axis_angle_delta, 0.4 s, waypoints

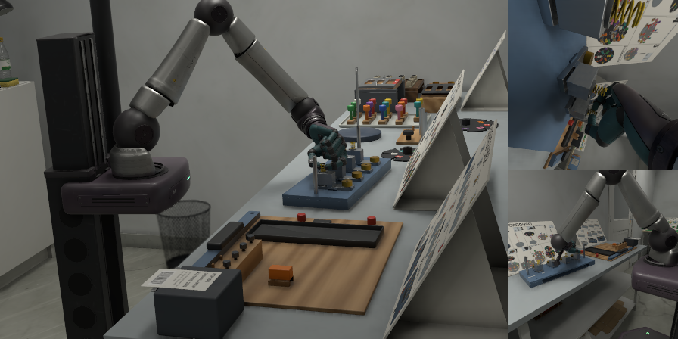R 513 37 83, -24 -86 -44, 96 -27 1, 1, tips 18 34 106, 19 56 108, 6 45 63, -10 43 56, -22 41 51. Base. Camera 717 -1793 568, -19 95 -25, 98 18 -6

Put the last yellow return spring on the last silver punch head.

position: 0.0 0.1 -0.2; gripper: 0.0; thumb: 0.1 0.4 -0.2; index: 0.0 -0.5 -0.2; middle: 0.0 0.0 0.0; ring: 0.0 -0.1 0.0; little: 0.0 0.0 0.0
base: 0.0 0.0 0.0
